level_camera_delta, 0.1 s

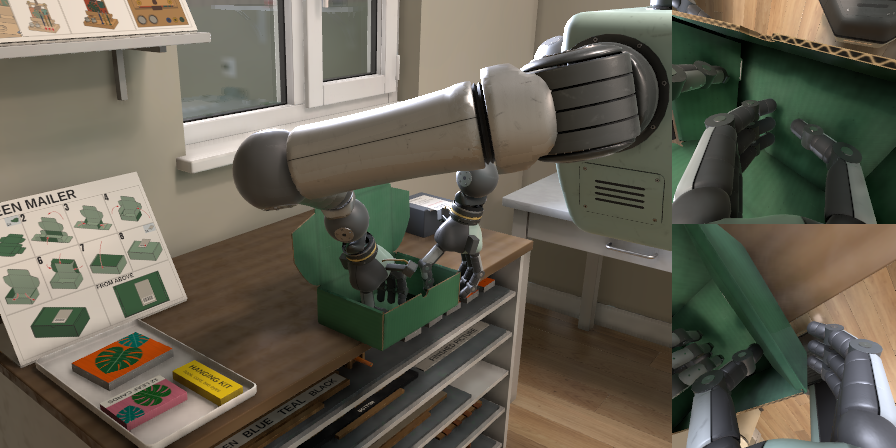R 211 562 1210, -21 98 8, 92 17 34, 52, tips 0 -34 144, 23 35 147, 0 36 147, -23 35 147. L 92 575 1152, 33 87 37, -45 49 -75, 17, tips 0 17 143, 23 -18 147, 0 -18 146, -23 -17 146. Base. Camera 1382, 0 34 94, 100 1 0

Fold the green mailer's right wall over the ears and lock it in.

R498506502509485501481t500505500i500499500m500498500r500498500 L499512497499500500524t500523506i500500500m500500500r500500500 B500500500
